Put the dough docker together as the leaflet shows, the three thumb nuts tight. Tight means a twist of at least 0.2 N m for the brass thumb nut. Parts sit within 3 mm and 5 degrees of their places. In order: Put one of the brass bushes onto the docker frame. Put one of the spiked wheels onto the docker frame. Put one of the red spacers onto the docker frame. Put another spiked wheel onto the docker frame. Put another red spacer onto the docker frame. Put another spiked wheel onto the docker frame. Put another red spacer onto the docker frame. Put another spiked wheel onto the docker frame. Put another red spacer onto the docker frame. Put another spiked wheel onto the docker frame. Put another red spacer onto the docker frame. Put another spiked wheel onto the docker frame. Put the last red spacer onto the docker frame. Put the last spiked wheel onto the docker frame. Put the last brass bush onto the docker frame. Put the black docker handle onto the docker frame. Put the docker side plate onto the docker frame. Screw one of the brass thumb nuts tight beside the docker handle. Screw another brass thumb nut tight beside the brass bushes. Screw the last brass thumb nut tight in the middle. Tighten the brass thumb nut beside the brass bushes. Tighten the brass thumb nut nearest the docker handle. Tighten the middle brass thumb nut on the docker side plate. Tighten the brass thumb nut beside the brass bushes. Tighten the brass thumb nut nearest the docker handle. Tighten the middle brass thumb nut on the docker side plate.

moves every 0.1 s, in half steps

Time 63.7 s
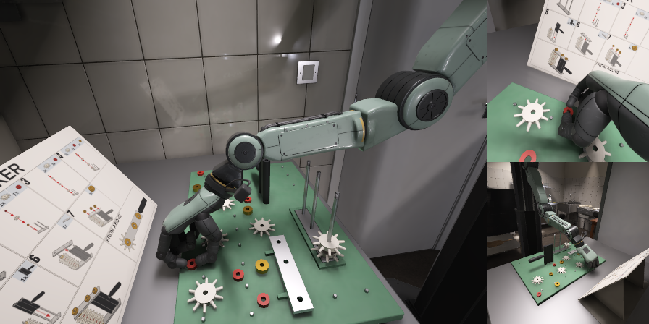C527 R471597332502596471400500492006t522537628i525571631m508553578r487550570e583525365

R516460502500504500500
R536456504500510500500
R552456504500516500500
R562456506500522500500
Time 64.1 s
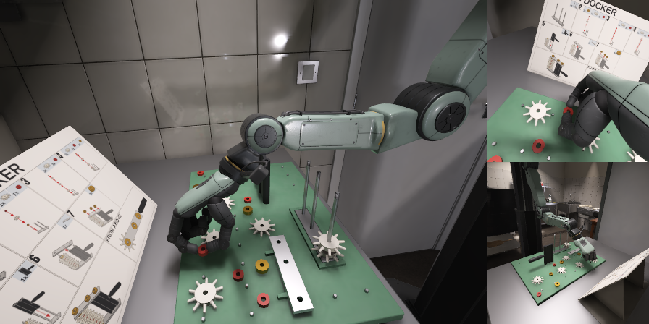C527 R479587332499596471400499501006t522537628i525571631m508553578r487550570e593531366

R566458508500524498500
R570458508500528498500
R578456508500532498500
R582454508500534498500
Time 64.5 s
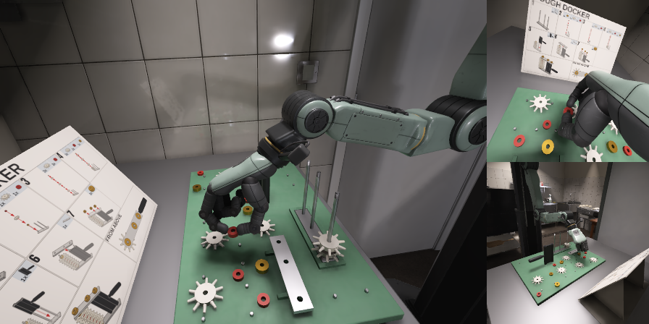C527 R495577335493596472403500524006t522537628i525571631m508553578r487550570e610538366

R582454508500536498500
R580456508500536500500
R580458508500536498500
R580456508500536498500
